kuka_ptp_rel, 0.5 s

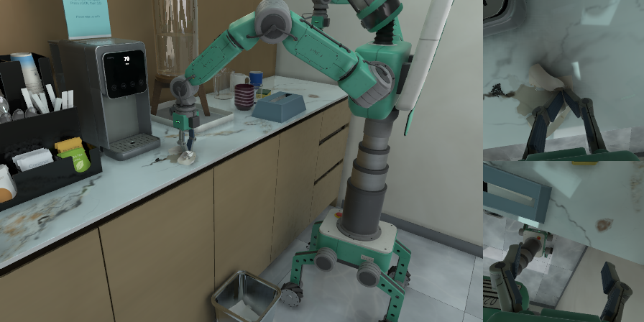R joints 156 45 52 114 -46 -89 53, 374 -274 1139, 0 0 -100, 0 -100 0, 116. L joints 132 30 -5 81 -22 -48 -20, 538 544 862, 0 0 -100, -14 -99 0, 3. Torso joints 247. Camera -145 1433 1334, 43 -80 -42, -88 -48 2

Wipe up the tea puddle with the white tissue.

R: PTP_REL {A1 -0.09, A2 -0.08, A3 -0.01, A4 -0.10, A5 -0.01, A6 0.02, A7 -0.05}
L: PTP_REL {A1 0.93, A2 3.07, A3 -1.72, A4 -1.34, A5 -0.89, A6 -1.07, A7 -3.02}
L: GRIP(0.2)
